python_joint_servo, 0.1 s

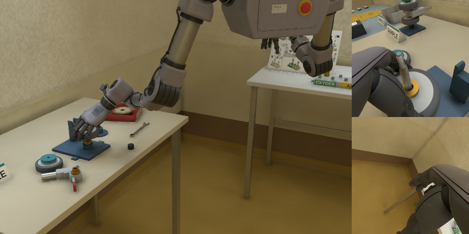R joints 15 17 115 15 -92 7, 522 -339 325, 0 0 -100, 100 0 0, 96, tips 15 -12 123, 26 105 124, 5 106 125, -16 106 122, -40 102 103. L joints -3 21 74 -25 -72 135, 387 568 89, 38 21 -90, 46 -89 -1, 95, tips 15 10 124, 25 -99 125, 5 -101 125, -15 -96 122, -38 -92 108. Torso joints 653. Base. Camera -1126 723 737, 88 -31 -37, -33 -94 0
right.servo_j([0.260, 0.289, 2.007, 0.266, -1.605, 0.119])
right.gripper.move(0.096)
right.move_thumb(0.015, -0.012, 0.123)
right.move_index(0.026, 0.105, 0.124)
right.move_middle(0.005, 0.106, 0.125)
right.move_ring(-0.016, 0.106, 0.122)
right.move_little(-0.040, 0.102, 0.103)
left.servo_j([-0.044, 0.361, 1.295, -0.436, -1.264, 2.358])
left.gripper.move(0.095)
left.move_thumb(0.015, 0.010, 0.124)
left.move_index(0.025, -0.099, 0.125)
left.move_middle(0.005, -0.101, 0.125)
left.move_ring(-0.015, -0.096, 0.122)
left.move_little(-0.038, -0.092, 0.108)
torso.move(0.653)
base.move(0.000, 0.000, 0.000)

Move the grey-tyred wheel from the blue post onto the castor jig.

left.servo_j([-0.033, 0.349, 1.245, -0.455, -1.229, 2.377])
left.gripper.move(0.080)
left.move_thumb(0.016, -0.019, 0.128)
left.move_index(0.026, -0.083, 0.127)
left.move_middle(0.004, -0.088, 0.126)
left.move_ring(-0.016, -0.093, 0.122)
left.move_little(-0.037, -0.093, 0.108)
